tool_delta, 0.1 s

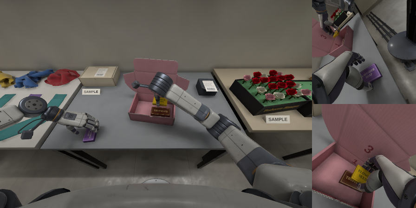R 16 443 405, 0 100 0, 15 0 99, 49, tips 15 14 124, 21 78 125, 4 78 125, -12 77 121, -28 90 109. L -356 506 245, 0 100 0, -99 0 -12, 80, tips 15 1 125, 21 -94 126, 4 -95 125, -13 -95 121, -28 -95 107. Base. Head 0 50. Camera 562, 0 76 65, 100 0 0

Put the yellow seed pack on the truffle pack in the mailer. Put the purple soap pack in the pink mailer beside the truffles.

R500500510500500500485t500514499i500492499m500497499r500498500l500500500 L500500510500500500495t500496500i500504500m500505500r500506500l500509502 B500500500 E499500
